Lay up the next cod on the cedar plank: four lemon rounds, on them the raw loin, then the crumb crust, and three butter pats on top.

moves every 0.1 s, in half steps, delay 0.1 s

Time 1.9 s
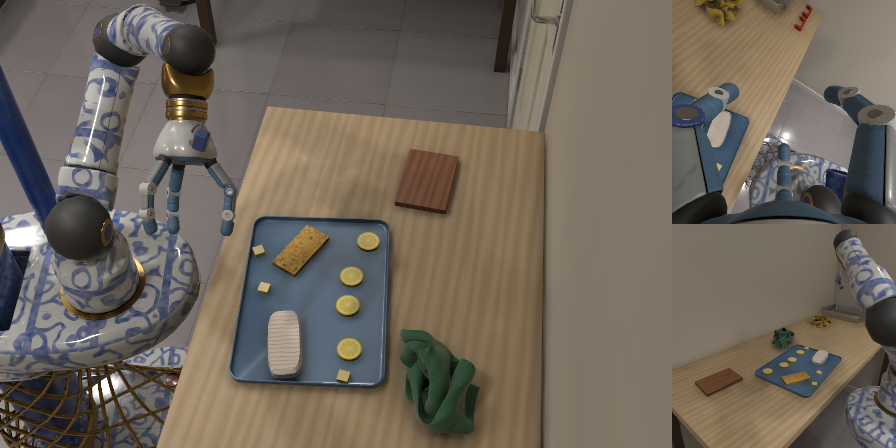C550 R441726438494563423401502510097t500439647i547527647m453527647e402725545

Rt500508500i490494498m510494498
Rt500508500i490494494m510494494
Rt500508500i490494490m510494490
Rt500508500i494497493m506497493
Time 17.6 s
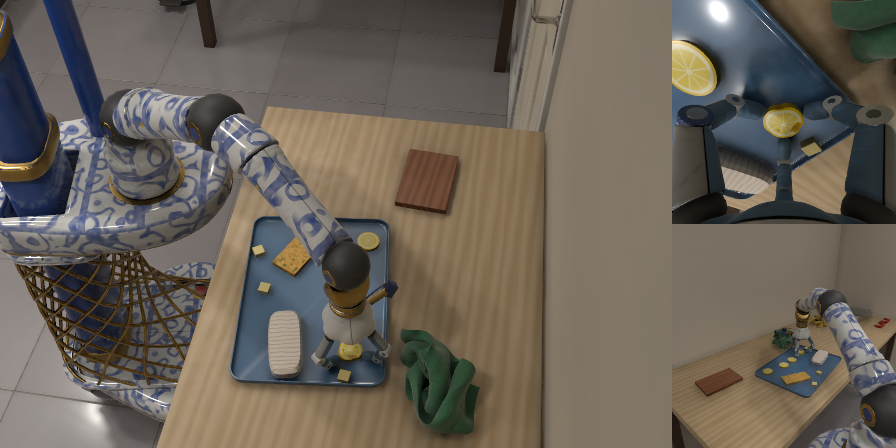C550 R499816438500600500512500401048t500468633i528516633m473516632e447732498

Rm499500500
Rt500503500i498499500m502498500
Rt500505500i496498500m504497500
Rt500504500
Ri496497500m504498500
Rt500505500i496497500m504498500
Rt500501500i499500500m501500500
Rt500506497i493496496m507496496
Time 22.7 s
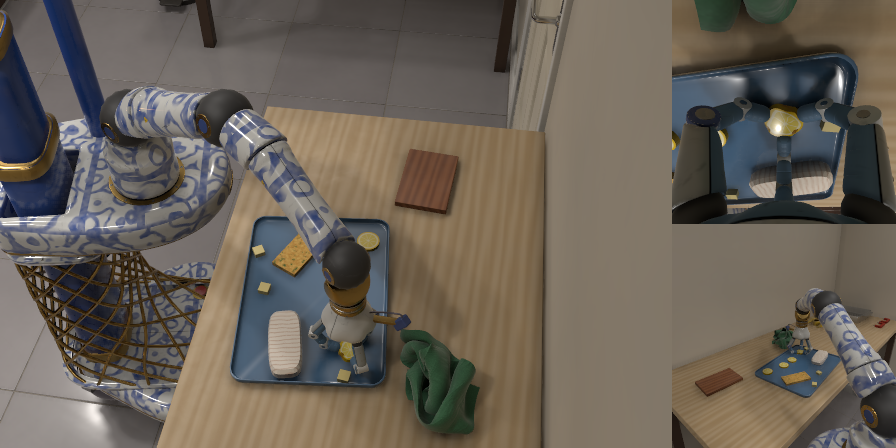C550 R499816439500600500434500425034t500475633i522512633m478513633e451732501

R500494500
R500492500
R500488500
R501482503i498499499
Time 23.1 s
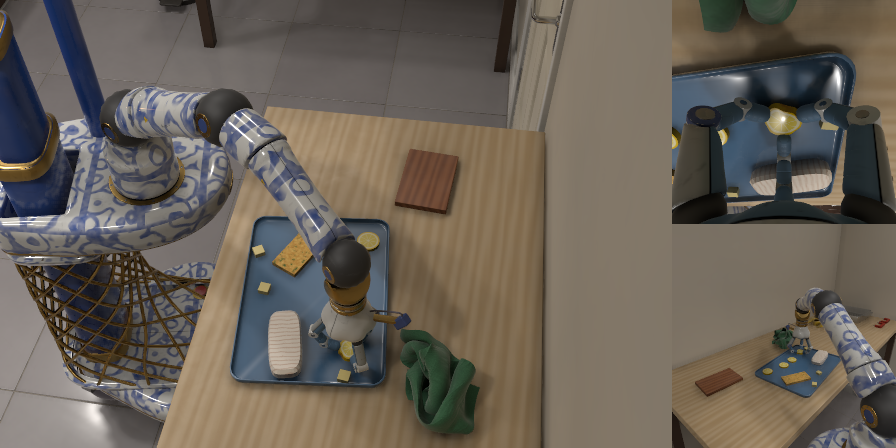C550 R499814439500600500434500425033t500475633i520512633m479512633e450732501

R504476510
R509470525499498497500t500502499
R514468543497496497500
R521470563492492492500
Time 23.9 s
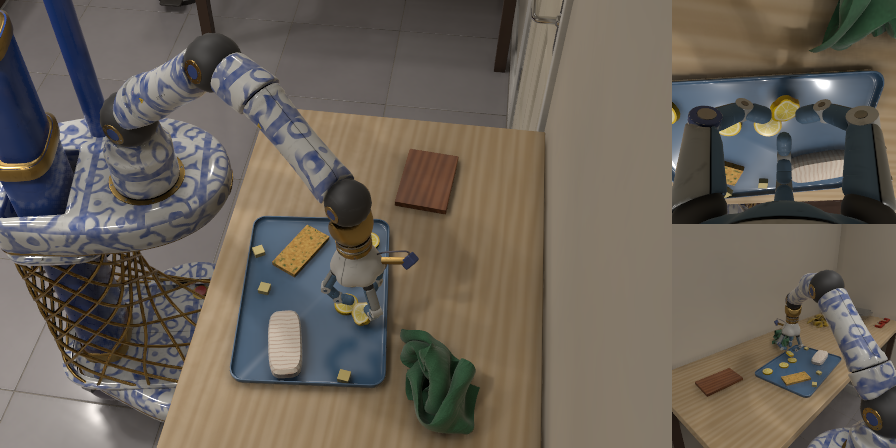C550 R507804462511599491445499416029t500476632i519511632m481511632e445713520

R536490600492472492500t500501500
R528492582494478493500t500500501i500500501m499500501
R514496543497488497500t500501500i499500500m501500500
Ri500500501m500500501
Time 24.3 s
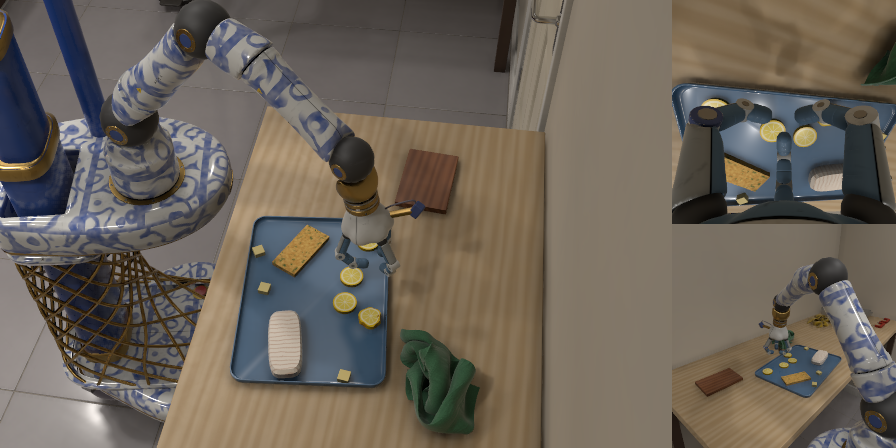C550 R513802478517598489459497409029t500477633i519511632m481511632e442707529

R501500498502500501500i499499500m501499500
Ri500500501m500500501
Rt500501499i499499499m501499499
R500496500t500501500
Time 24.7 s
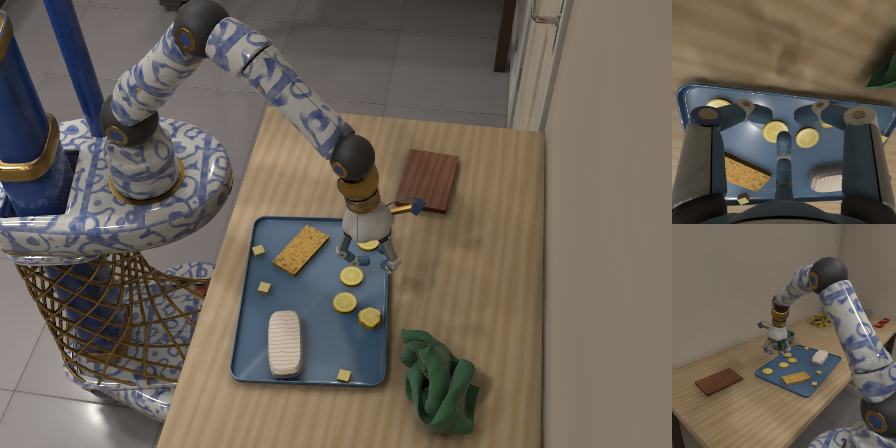C550 R513802478517598490459497409027t500478632i518510633m481511632e442707528

R499482497501500503500t500497501i502502500m498501500
R498468490504502506500t500492501i507505501m493504501
R495460476509504510500t500490501i510506501m491506501
R492462457510508513500
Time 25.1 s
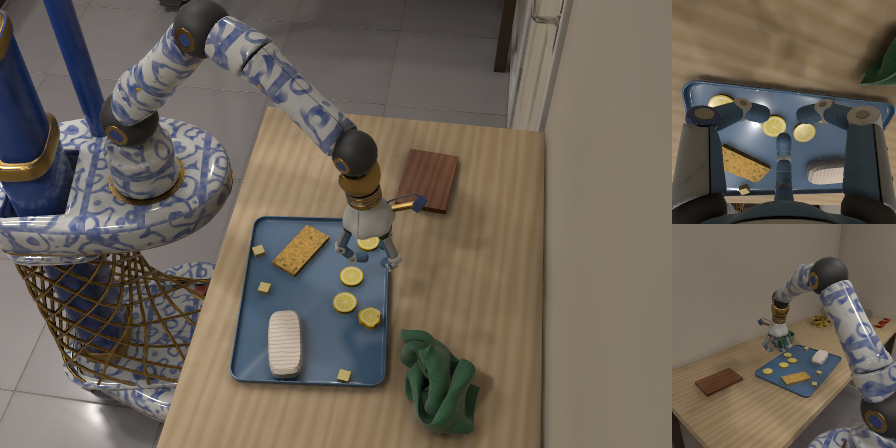C550 R512796475513599492457498410040t500471633i524514633m476514633e443708527

R488476436506510511500
R483500423504514506500
R485532424503516503500m499500500
R487556438503514503500
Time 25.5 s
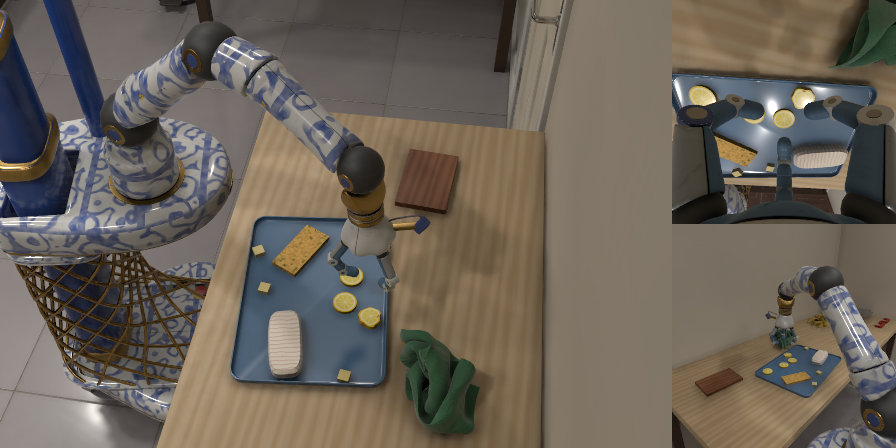C550 R509796461507600495449499414049t500467633i528516633m472516633e447715518

R493566460504512506500
R496562479506510507500
R499552491506506507500
R502538496504502506500
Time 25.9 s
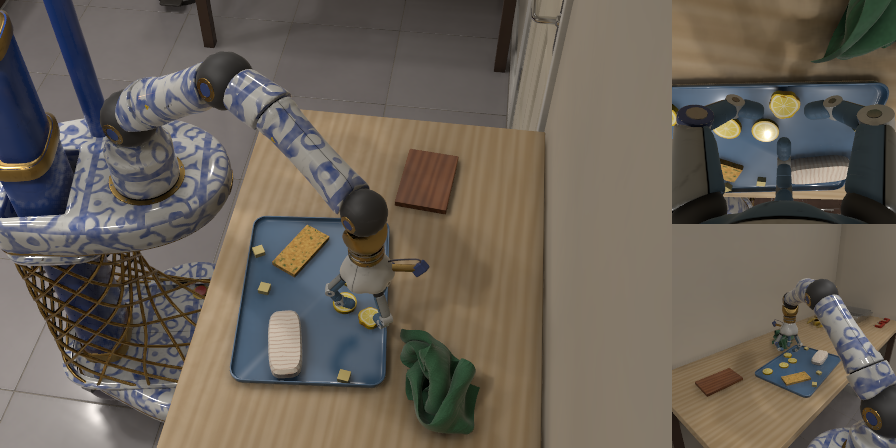C550 R508809455501600499443500418049t500468633i528516633m472516633e452724512

R500518500
hold
hold
R500500500
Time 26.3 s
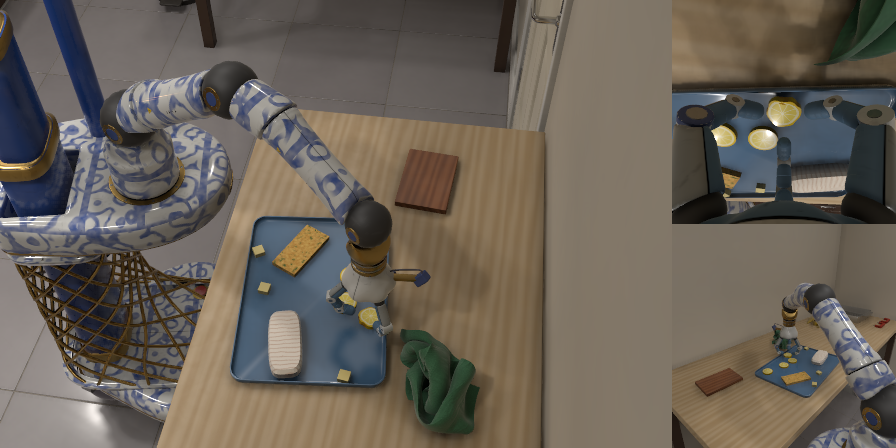C550 R508811455500600500443500418049t500468633i528516633m472516633e453726511

R499498497
R496488494
R491482485500496500500
R484490471500490500500
R482508466500488500500
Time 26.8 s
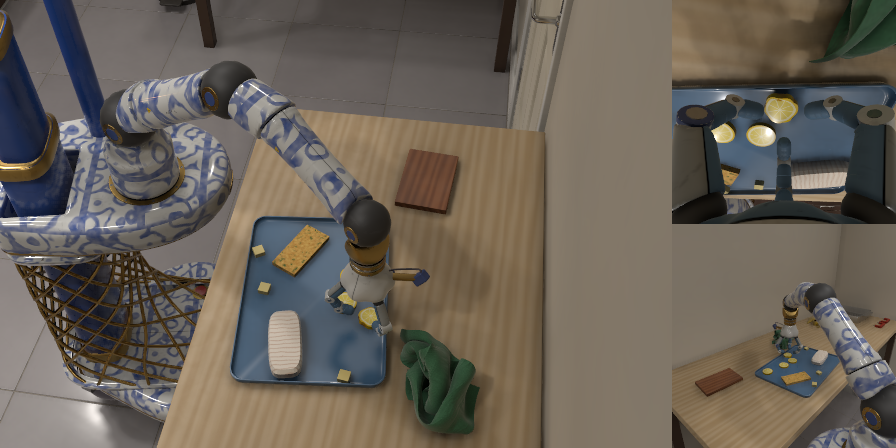C550 R507809453500600500445500417049t500468633i528516633m472516633e452726509

R487524475500490500500
R491528485500492500500
R496524494
R498516495500498500500
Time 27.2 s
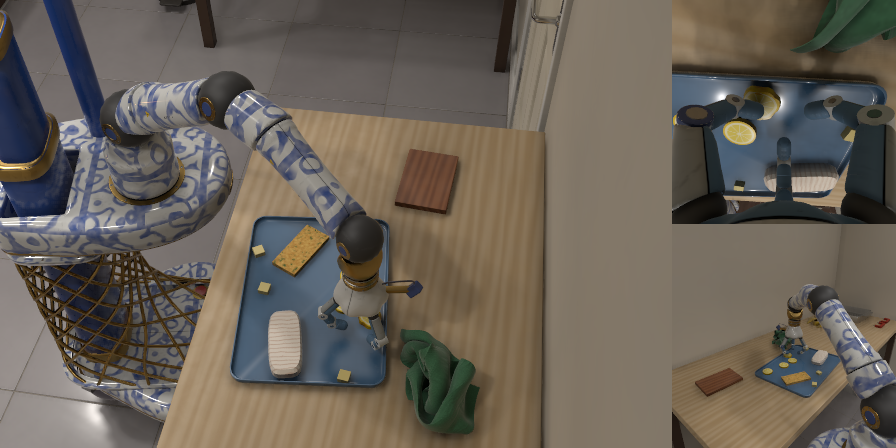C550 R504813448500600500451500413049t500468633i528516633m472516633e452728506

R497508492
R492504488
R491502485
R491502485
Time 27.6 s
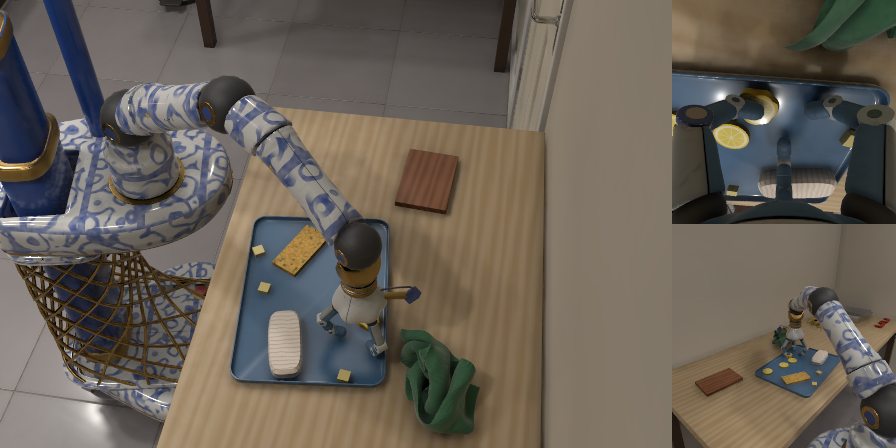C550 R503815447500600500451500413049t500468633i528516633m472516633e452729505

R491502485
R492500488
R494498493
R499490497t500499501
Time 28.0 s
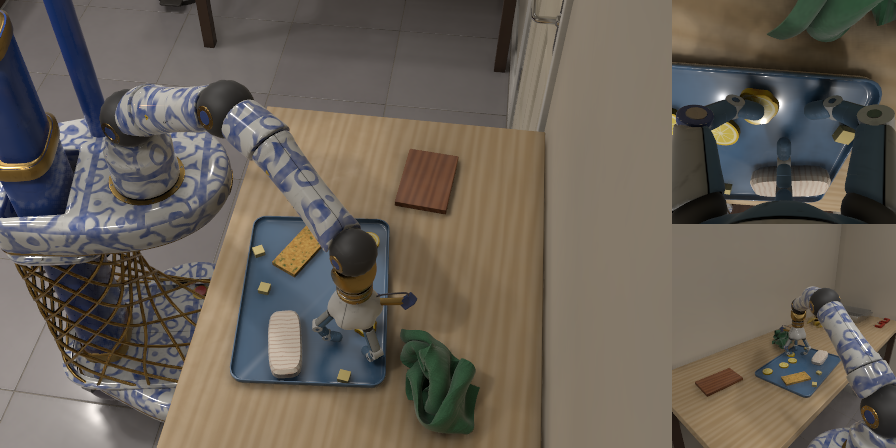C550 R502815444500600500451500413049t500468633i528516633m472516633e451730504

R500476500
R503462503500504500500
R505452513500508500500
R512456523500510500500
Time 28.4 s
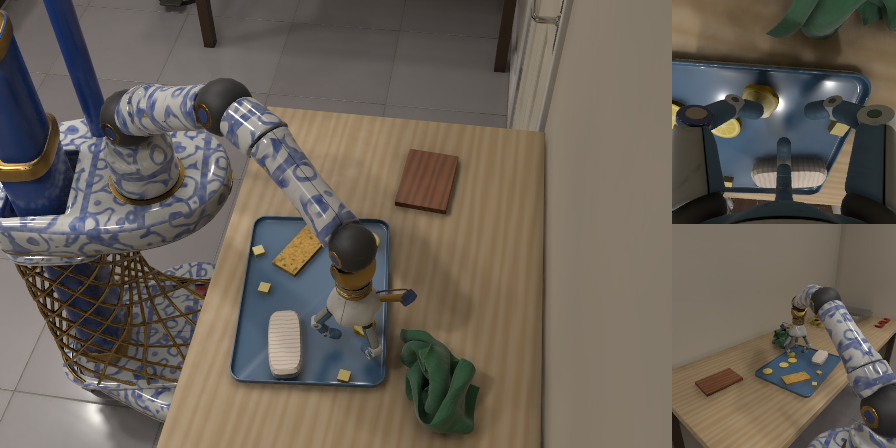C550 R502809444500600500449500414049t500467634i528516633m472516633e450727505

R517486531500510500500
R519518532500510500500
R513536521500508500500t500501500
R507532509
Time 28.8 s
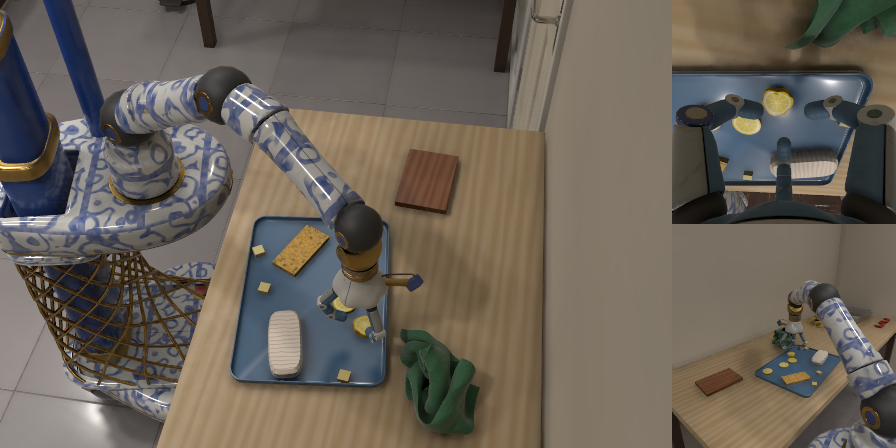C550 R505808450500600500443500418049t500467634i528516633m472516633e452726509

R501520503
hold
hold
hold
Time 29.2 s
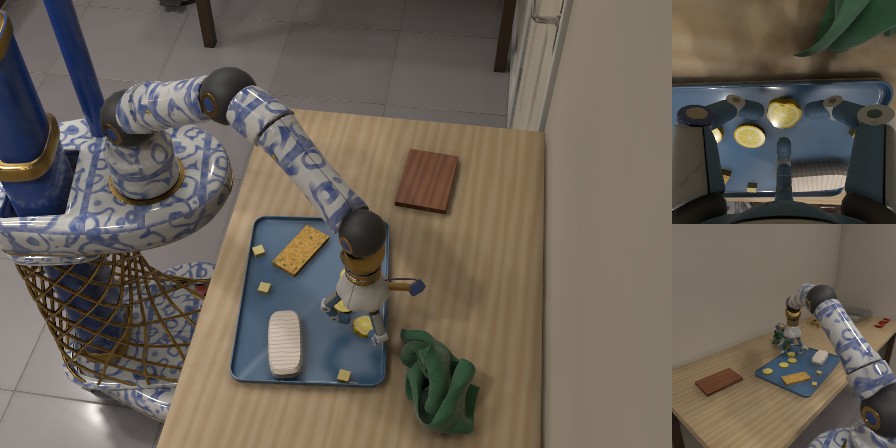C550 R506811451500600500443500418049t500468634i528516633m472516633e452727509

R498504499
R497510501
R497516501
R500518500
R501518498
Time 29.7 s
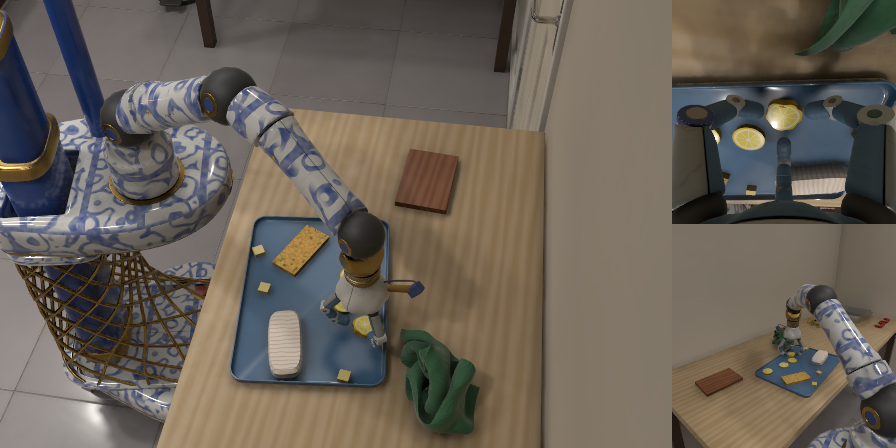C550 R505814451500600500443500418049t500468634i528516633m472516633e453727508

R500514500
R499508502
hold
Rt500499500
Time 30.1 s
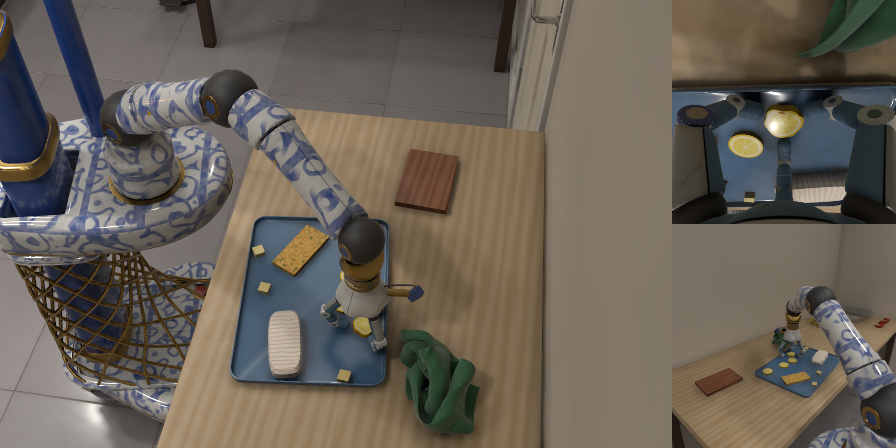C550 R505816451500600500443500418048t500468633i528516633m472516632e453728508

Rm499500501
Rt500502500i497498500m502498501
R500504500t500508500i492496500m507496500
R500506500t500502500i498499500m502499500
R500508500t500507497i491495496m509495496
Rt500511495i485491492m515491492
Rt500514493i481489489m519489489
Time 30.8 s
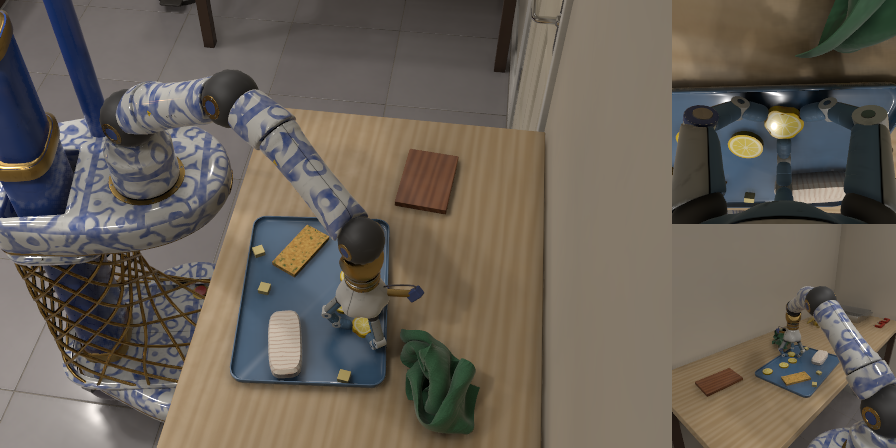C550 R505816451500600500443500418035t500474632i522513631m478513631e453728508

R500502500
Rt500511495m515492492
hold
Rt500511495i486492492m514493493
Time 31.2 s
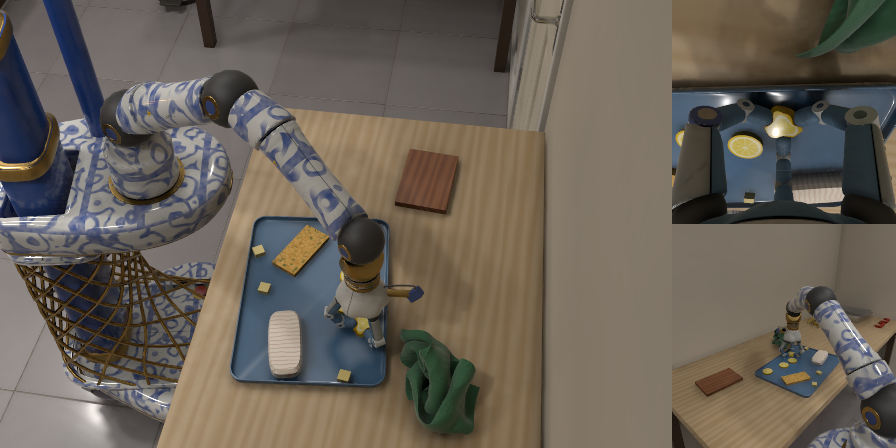C550 R505816451501600500443500418024t500478630i517510629m483509628e453728508

Rt500511495
Ri488493494m512494494
R500504500t500505497i494496497m506497498
R500498500t500496500i505502502m495503503
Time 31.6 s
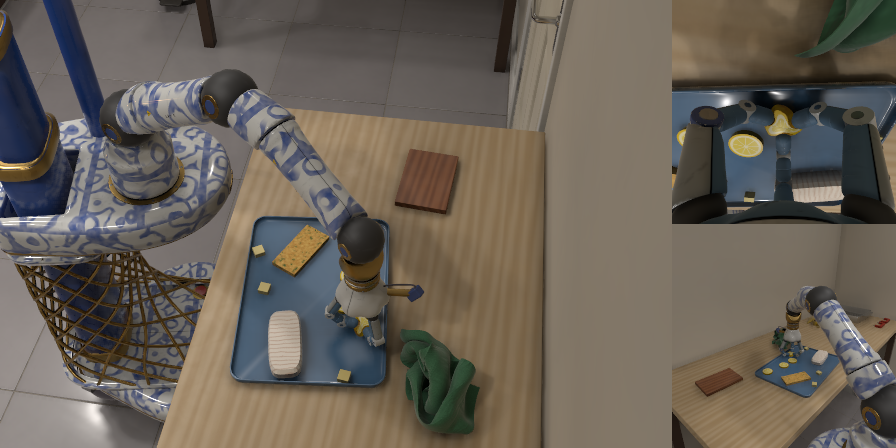C550 R505816451501600500443500418021t500479631i515509629m485508628e453728508

R500494500t500489502i512506504m488508505
R500490500t500490502i511506504m489508504
R500486500t500492501i509505502m491506502
R500484500t500497501i504502501m496502501
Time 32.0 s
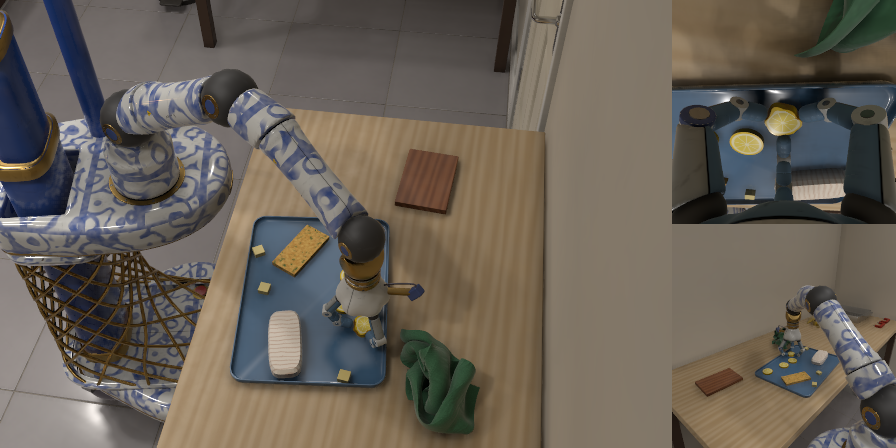C550 R505814451500600500443500418046t500468633i526515633m474515633e453727508

R500476500i501501500m499500500
R500466500t500501500
R499454502
R500454500501500503500
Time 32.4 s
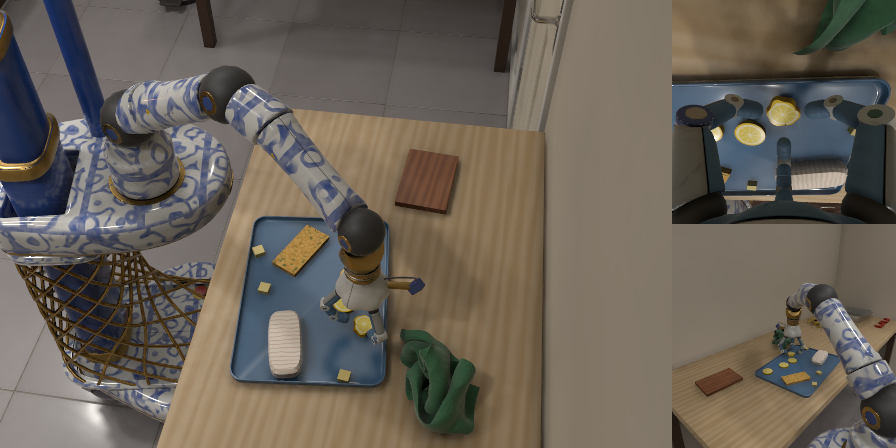C550 R506808451500600500443500418050t500467634i529517633m471516633e451725509

R502488501
R502530501
R500546500
R500538500
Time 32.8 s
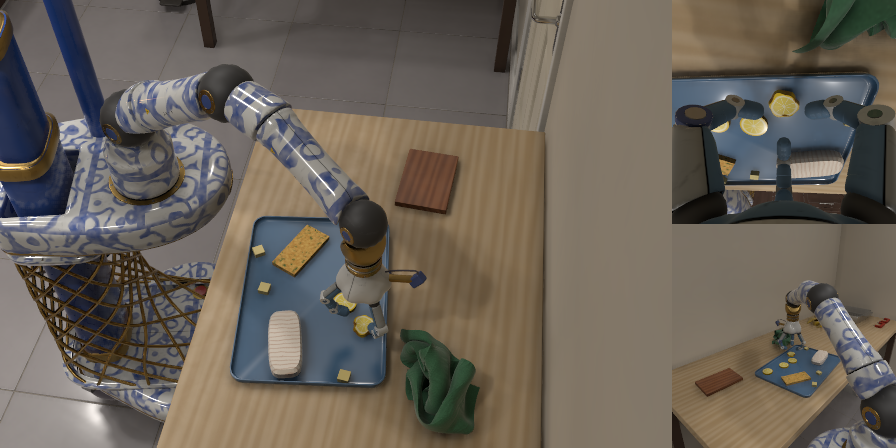C550 R506808451499600500443500418050t500467633i529517633m471516633e452727509

R500520500
hold
R500500500
hold
hold
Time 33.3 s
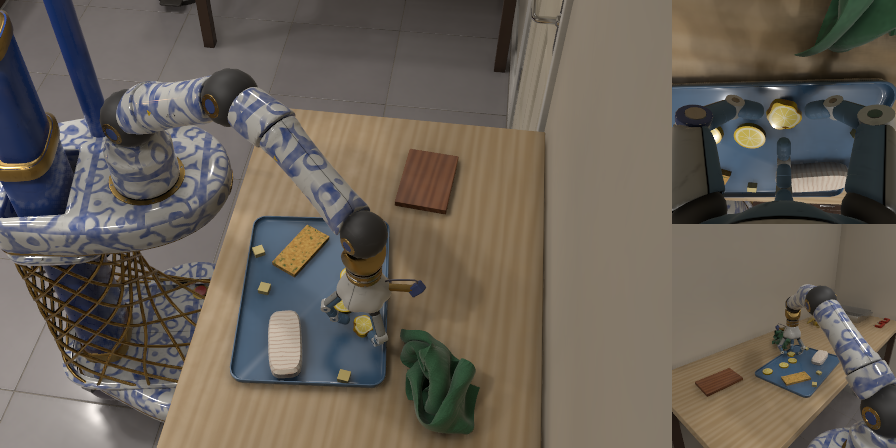C550 R506812451499600500443500418050t500467633i529517633m471516633e453728508

R498504499
R497508497498500499500
R499512497
R500514500
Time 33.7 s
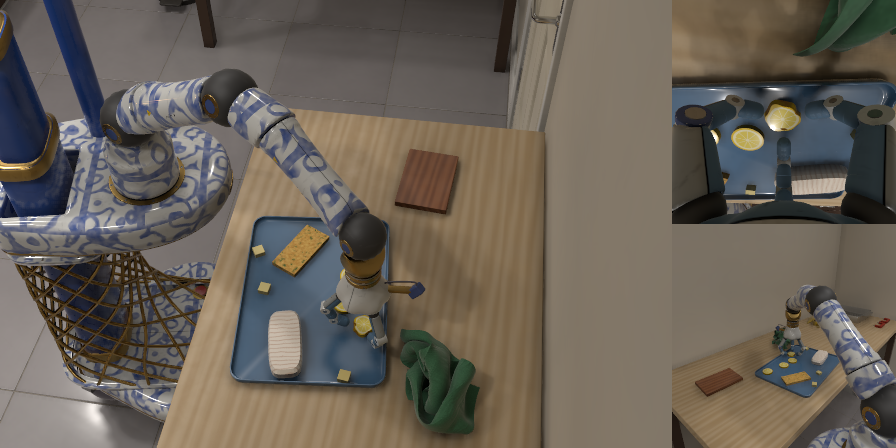C550 R505814450500600500443499418050t500467633i529517633m471516633e453728508

R499516502
R500512500
R500506500
hold
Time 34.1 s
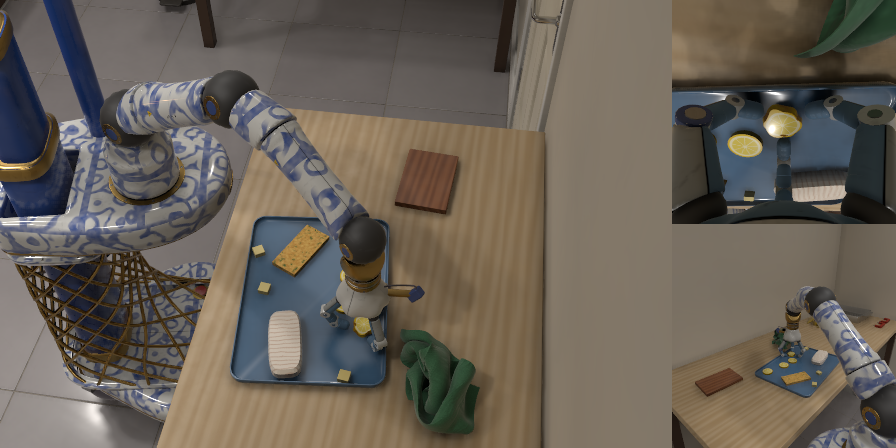C550 R505816451500600500443499418049t500468633i528517633m472516633e453728508

hold
Rt500505499i495497499m505497499
R500500500t500511499i490494499m510494499
Ri490494500m510494500
Rt500507500i491494500m509495500
Rt500501500i498499500m501500500
